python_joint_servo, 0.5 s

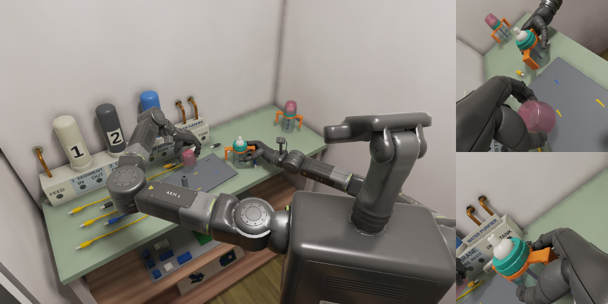R joints 66 -10 -80 57 -133 11 -88, 521 329 917, -19 94 -30, 98 20 0, 51, tips 15 12 124, 21 77 125, 5 78 125, -12 76 122, -28 73 109. L joints 105 85 -99 78 122 -72 -62, 431 521 952, 0 0 -100, -65 76 0, 47, tips 15 -16 124, 24 -78 125, 6 -77 125, -10 -40 60, -21 -39 54. Torso joints 257. Base. Camera -383 198 1703, 75 15 -65, 19 -98 -1
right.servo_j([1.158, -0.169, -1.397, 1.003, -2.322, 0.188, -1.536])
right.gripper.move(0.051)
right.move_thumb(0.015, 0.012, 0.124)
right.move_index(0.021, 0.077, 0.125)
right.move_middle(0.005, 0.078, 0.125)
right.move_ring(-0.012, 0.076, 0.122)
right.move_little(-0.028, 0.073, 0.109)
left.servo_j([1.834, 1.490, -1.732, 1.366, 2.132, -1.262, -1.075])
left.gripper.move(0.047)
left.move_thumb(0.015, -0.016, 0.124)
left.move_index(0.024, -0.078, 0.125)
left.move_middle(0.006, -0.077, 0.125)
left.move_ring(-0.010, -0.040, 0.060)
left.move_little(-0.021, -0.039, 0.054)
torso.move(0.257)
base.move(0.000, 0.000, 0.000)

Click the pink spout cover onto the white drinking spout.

right.servo_j([1.155, -0.170, -1.392, 1.003, -2.313, 0.191, -1.549])
right.gripper.move(0.035)
right.move_thumb(0.016, 0.036, 0.120)
right.move_index(0.020, 0.065, 0.123)
right.move_middle(0.004, 0.070, 0.124)
right.move_ring(-0.012, 0.073, 0.121)
left.servo_j([2.037, 1.411, -1.786, 1.600, 1.924, -1.166, -0.486])
left.gripper.move(0.032)
left.move_thumb(0.017, -0.037, 0.120)
left.move_index(0.023, -0.066, 0.123)
left.move_middle(0.006, -0.067, 0.123)
left.move_ring(-0.010, -0.041, 0.056)
left.move_little(-0.021, -0.040, 0.052)
